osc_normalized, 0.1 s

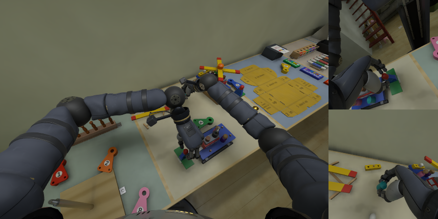R 664 -115 69, -1 24 -97, 100 8 1, 17, tips 15 29 124, 24 61 125, 6 62 126, -10 43 57, -22 42 52. L 322 -84 119, -5 -1 -100, 81 58 -5, 28, tips 15 -26 124, 24 -68 125, 6 -68 125, -10 -40 66, -22 -40 58. Base. Head 0 52. Camera 126 -1 623, 62 0 -78, 0 -100 0

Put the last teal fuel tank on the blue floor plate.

[-0.066, 0.077, 0.074, 0.000, -0.004, -0.060, 0.95, 0.000, -0.012, 0.001, 0.001, 0.009, 0.003, 0.001, 0.009, 0.000, 0.001, 0.000, -0.006, 0.000, 0.000, 0.000, 0.001, 0.002, 0.028, 0.000, 0.000, 0.000, 0.43, 0.000, 0.000, 0.000, 0.000, 0.000, 0.000, 0.000, 0.000, 0.000, 0.000, 0.000, 0.000, 0.000, 0.000, 0.000, 0.000, 0.000, 0.000, 0.000, 0.000]
